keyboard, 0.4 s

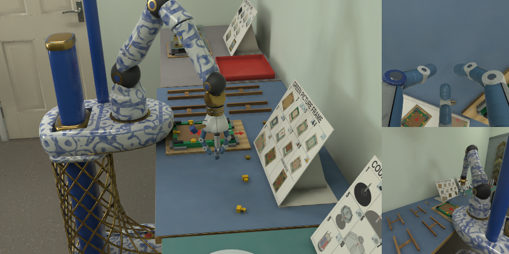R 54 812 1409, 0 100 -1, -7 1 100, 31, tips 0 -24 146, 20 12 146, -20 11 146. Base. Camera 901, -2 45 89, 100 4 0

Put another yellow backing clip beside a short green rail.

> d20 s73 q3
